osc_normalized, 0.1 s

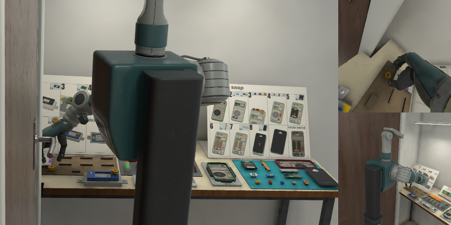R 619 109 46, 0 3 -100, 11 99 3, 35, tips 15 22 124, 24 71 126, 6 72 125, -10 40 66, -21 39 60. Base. Camera -1098 444 768, 88 -39 -29, -38 -92 9

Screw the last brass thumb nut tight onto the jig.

[-0.013, -0.002, -0.030, 0.000, 0.000, 0.000, 0.27, 0.000, 0.000, 0.000, 0.000, 0.000, 0.000, 0.000, 0.000, 0.000, 0.000, 0.000, 0.000, 0.000, 0.000, 0.000, 0.000, 0.000, 0.000]
